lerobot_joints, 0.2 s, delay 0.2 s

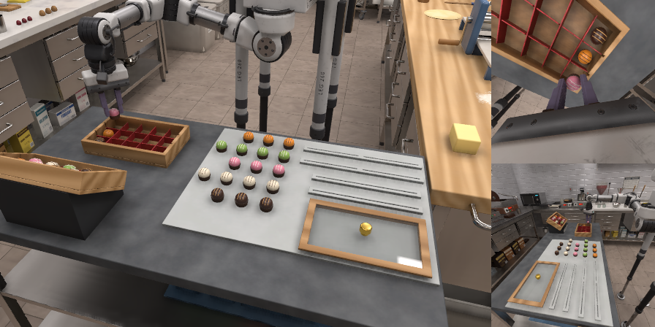R joints 90 104 -87 96 -76 92 -43, 633 -339 80, -1 0 -100, 77 -64 -1, 28. Torso joints 615. Base. Camera 1404 371 603, -75 -30 -59, -37 93 0
{"j1.pos": 90.2, "j2.pos": 104.0, "j3.pos": -86.6, "j4.pos": 96.5, "j5.pos": -75.5, "j6.pos": 92.2, "j7.pos": -43.2, "grip.pos": 25, "t1.pos": 614.7, "forward.pos": 0.0, "left.pos": 0.0, "turn_left.pos": 0.0}

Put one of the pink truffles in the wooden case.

{"j1.pos": 90.2, "j2.pos": 103.7, "j3.pos": -87.1, "j4.pos": 96.7, "j5.pos": -76.0, "j6.pos": 91.8, "j7.pos": -43.3, "grip.pos": 21, "t1.pos": 614.7, "forward.pos": -0.2, "left.pos": -0.2, "turn_left.pos": 0.0}
